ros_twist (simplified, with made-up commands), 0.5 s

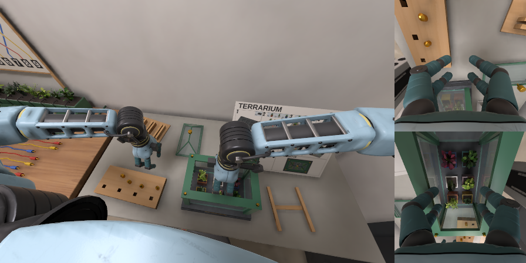R 299 -17 166, 0 0 -100, -99 -11 0, 72, tips 19 -46 132, 19 43 132, -19 43 132, -19 -46 132. L 322 259 119, 0 0 -100, 100 1 0, 30, tips 19 23 131, 19 -23 131, -19 -24 131, -19 23 131. Base. Head 15 53. Camera 125 20 635, 58 15 -80, 26 -97 0

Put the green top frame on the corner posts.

right_twist: {linear: {x: 0.001, y: 0.000, z: -0.002}, angular: {x: 0.00, y: 0.00, z: 0.00}}
right_gripper: {position: 0.070}
right_thumb: {thumb_x: -0.002, thumb_y: 0.076, thumb_z: 0.022}
right_index: {index_x: 0.000, index_y: -0.103, index_z: 0.038}
right_middle: {middle_x: 0.000, middle_y: -0.103, middle_z: 0.038}
right_ring: {ring_x: 0.000, ring_y: 0.099, ring_z: 0.038}
left_twist: {linear: {x: 0.000, y: 0.000, z: 0.000}, angular: {x: 0.00, y: 0.00, z: 0.00}}
left_gripper: {position: 0.030}
left_thumb: {thumb_x: 0.000, thumb_y: 0.000, thumb_z: 0.000}
left_index: {index_x: 0.000, index_y: 0.000, index_z: 0.000}
left_middle: {middle_x: 0.000, middle_y: 0.000, middle_z: 0.000}
left_ring: {ring_x: 0.000, ring_y: 0.000, ring_z: 0.000}
cmd_vel: {linear: {x: 0.000, y: 0.000}, angular: {z: 0.000}}
head: {pan: 0.00, tilt: 0.00}
